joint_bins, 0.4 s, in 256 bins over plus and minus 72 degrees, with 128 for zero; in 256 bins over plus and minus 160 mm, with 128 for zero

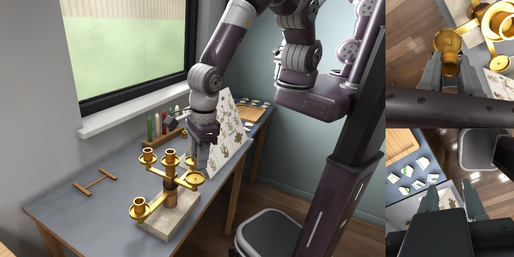R joints -14 -5 38 117 0 30 94, 319 -122 321, 0 0 -100, -98 -18 0, 40. L joints 95 36 25 85 0 34 161, 24 618 233, 0 0 -100, 97 -24 0, 28. Torso joints 824. Base. Camera -378 935 582, 73 -52 -44, -57 -82 5

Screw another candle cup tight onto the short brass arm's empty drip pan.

128 128 128 128 128 128 128 109 129 130 129 127 128 126 132 0 128 128 128 128
